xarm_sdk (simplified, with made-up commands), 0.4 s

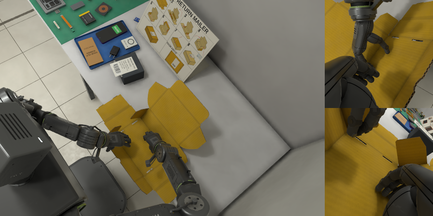R 429 -45 764, -4 1 -100, 18 98 0, 51, tips 12 8 104, 18 72 105, 3 71 104, -10 73 102, -23 75 92. L 304 16 821, -2 -5 -100, -93 36 0, 81, tips 13 7 104, 18 -86 105, 3 -86 106, -11 -87 102, -24 -85 87. Base. Camera 213 -224 1934, 30 23 -93, 79 -60 11
right.set_servo_cartesian([428.7, -44.9, 764.3, 179.8, -2.4, 169.9])
right.set_gripper_position(542)
right.move_thumb(12.2, 7.6, 104.1)
right.move_index(17.5, 71.6, 105.2)
right.move_middle(3.1, 71.5, 104.2)
right.move_ring(-10.4, 73.0, 102.5)
right.move_little(-23.2, 74.5, 91.7)
left.set_servo_cartesian([303.7, 16.2, 820.7, -179.9, -3.0, -110.9])
left.set_gripper_position(850)
left.move_thumb(13.1, 7.4, 104.3)
left.move_index(17.6, -86.0, 105.0)
left.move_middle(3.0, -85.7, 105.7)
left.move_ring(-10.7, -86.7, 102.2)
left.move_little(-23.7, -85.3, 87.3)
base.move(0.0, 0.0, 0.0)

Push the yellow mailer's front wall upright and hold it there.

right.set_servo_cartesian([426.7, -45.6, 757.9, 180.1, -2.7, 169.9])
right.set_gripper_position(545)
right.move_thumb(12.7, 7.4, 104.3)
right.move_index(17.5, 71.8, 105.3)
right.move_middle(3.5, 72.2, 105.3)
right.move_ring(-10.4, 73.1, 102.5)
right.move_little(-23.1, 74.5, 91.7)
left.set_servo_cartesian([330.9, 16.9, 810.3, -180.0, -3.0, -110.9])
left.move_thumb(12.6, 8.2, 104.1)
left.move_index(17.5, -85.7, 105.8)
left.move_middle(3.0, -85.9, 105.7)
left.move_ring(-10.6, -86.7, 102.2)
left.move_little(-23.9, -85.9, 86.8)
base.move(-0.1, -0.1, 0.0)
